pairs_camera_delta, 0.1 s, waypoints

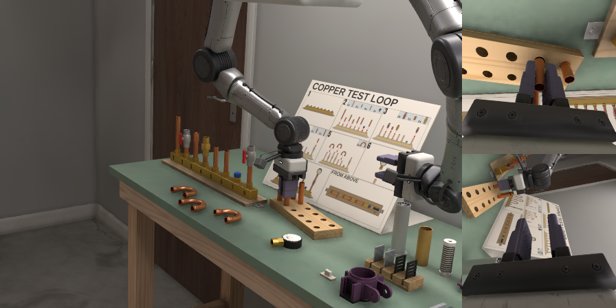R 338 28 1310, -57 -23 79, 4 -97 -26, 27. L 156 104 1650, -4 97 26, -37 -25 89, 14. Base. Camera 586, 5 -96 -26

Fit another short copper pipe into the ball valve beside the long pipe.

R: position x=+0 y=-1 z=+0 rotation rx=-0.1 ry=+0.0 rz=-0.3 | L: position x=-17 y=-76 z=+10 rotation rx=+0.0 ry=-0.4 rz=-0.1 grip=-14 | base forward=+0 left=+0 turn_left=+0.0
